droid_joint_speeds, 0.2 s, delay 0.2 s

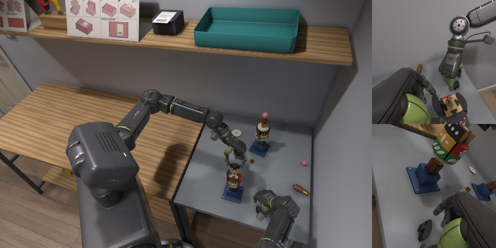R joints 63 12 -80 45 106 -59 -72, 546 -21 799, -3 0 -100, -1 100 0, 40, tips 15 9 124, 15 85 126, 6 43 74, -10 40 66, -21 39 59. L joints 83 52 -94 98 102 -42 8, 499 134 974, -22 -30 -93, -80 59 0, 28, tips 15 -17 124, 15 -75 125, 6 -43 73, -10 -40 65, -22 -39 58. Torso joints 463. Base. Camera 160 -393 1889, 18 67 -72, 92 -37 -11

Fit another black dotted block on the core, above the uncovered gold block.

[0.00, 0.00, 0.00, 0.00, 0.00, 0.00, 0.00, 0.58, 0.000, 0.000, 0.000, 0.000, 0.000, 0.000, 0.000, 0.000, 0.000, 0.000, 0.000, 0.000, 0.000, 0.000, 0.000, -0.03, 0.00, -0.01, 0.00, -0.02, 0.03, 0.00, 0.74, 0.000, 0.000, 0.000, 0.000, 0.000, 0.000, 0.000, 0.000, 0.000, 0.000, 0.000, 0.000, 0.000, 0.000, 0.000, 0.000, 0.000, 0.000, 0.00]
